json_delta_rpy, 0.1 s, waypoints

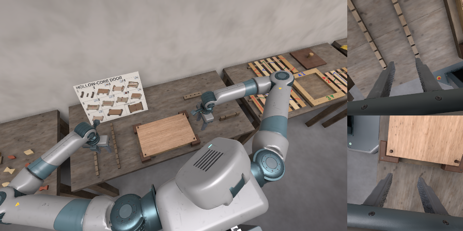R 456 -223 961, 0 1 -100, 100 1 0, 60. L 472 380 959, 0 0 -100, -26 -97 0, 49. Base. Camera 34 126 1904, 49 -19 -85, -33 -94 2

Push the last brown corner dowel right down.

{"right": {"position": {"x": 11.0, "y": -83.2, "z": -0.7}, "rotation": {"roll": -0.2, "pitch": 0.0, "yaw": -0.2}}, "left": {"position": {"x": 0.4, "y": 0.4, "z": -0.1}, "rotation": {"roll": 0.2, "pitch": 0.0, "yaw": 0.0}}, "base": {"forward": 0.1, "left": 0.0, "turn_left": 0.0}}
